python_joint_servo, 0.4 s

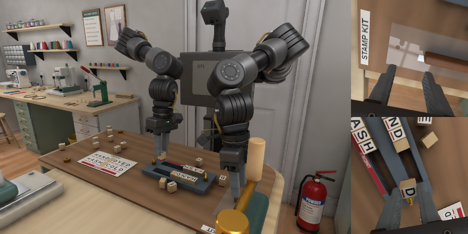R joints 111 3 -116 86 -67 16 -81, 572 -58 99, 11 -2 -99, 95 -28 11, 23. L joints 109 7 -133 63 -67 28 -132, 659 215 86, 4 14 -99, -99 13 -2, 40. Torso joints 721. Base. Camera 1159 269 433, -86 -40 -30, -41 91 -2
right.servo_j([1.942, 0.055, -2.028, 1.506, -1.166, 0.283, -1.413])
right.gripper.move(0.023)
left.servo_j([1.905, 0.116, -2.313, 1.103, -1.174, 0.490, -2.305])
left.gripper.move(0.040)
torso.move(0.721)
base.move(0.000, 0.000, 0.000)

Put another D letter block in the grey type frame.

right.servo_j([1.904, -0.050, -2.075, 1.386, -1.116, 0.259, -1.566])
right.gripper.move(0.019)
left.servo_j([1.906, 0.116, -2.312, 1.106, -1.175, 0.489, -2.303])
